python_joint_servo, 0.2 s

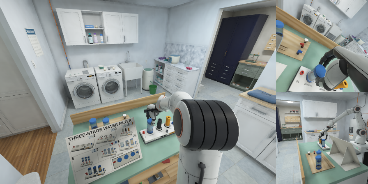R joints 15 12 112 22 26 -45, 654 -97 1020, 0 2 -100, 100 1 0, 49, tips 20 30 176, 33 101 178, 9 100 178, -14 59 80, -31 59 73. Torso joints 550. Base. Camera 30 138 1644, 86 -18 -48, -20 -98 0
arm.servo_j([0.266, 0.217, 1.948, 0.380, 0.454, -0.793])
arm.gripper.move(0.049)
arm.move_thumb(0.020, 0.030, 0.176)
arm.move_index(0.033, 0.101, 0.178)
arm.move_middle(0.009, 0.100, 0.178)
arm.move_ring(-0.014, 0.059, 0.080)
arm.move_little(-0.031, 0.059, 0.073)
torso.move(0.550)
base.move(0.000, 0.000, 0.000)

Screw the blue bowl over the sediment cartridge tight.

arm.servo_j([0.224, 0.199, 1.975, 0.130, 0.384, -0.392])
arm.gripper.move(0.035)
arm.move_thumb(0.024, 0.047, 0.173)
arm.move_index(0.032, 0.094, 0.177)
arm.move_middle(0.009, 0.093, 0.176)
arm.move_ring(-0.014, 0.060, 0.080)
